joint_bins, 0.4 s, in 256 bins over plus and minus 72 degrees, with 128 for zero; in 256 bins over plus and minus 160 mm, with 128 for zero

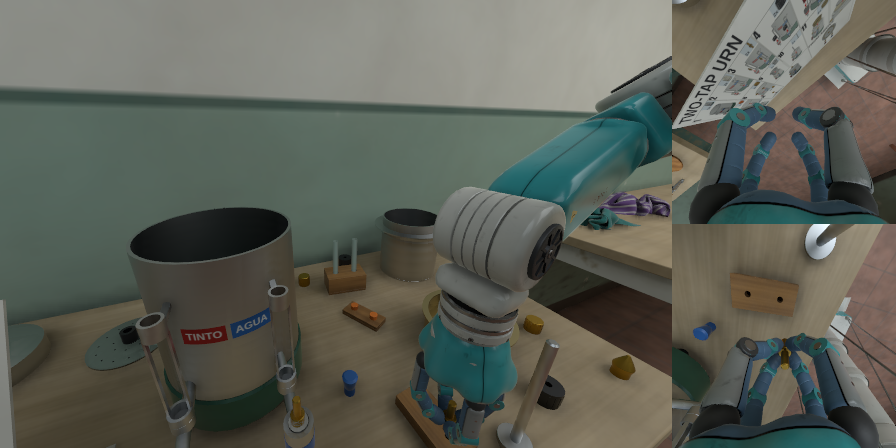R joints 55 64 -91 137 -126 72 129, 251 -247 105, 0 1 -100, -79 61 0, 8, tips 0 -10 122, 12 0 123, 0 11 123, -9 0 122. L joints 60 88 -49 125 -80 91 -43, 354 353 332, 0 -1 -100, -10 -100 1, 30, tips 0 22 123, 22 0 123, 0 -22 123, -22 0 123. Torso joints 505. Base. Camera 156 -47 398, 80 -48 -35, -51 -86 0

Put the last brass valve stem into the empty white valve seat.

140 103 139 128 143 147 156 0 128 128 128 128 128 128 128 128 128 128 128 128 128 128 128 128 128 128 128 61 128 128 128 128 128 128 128 128 128 128 128 128 128 128 128 128
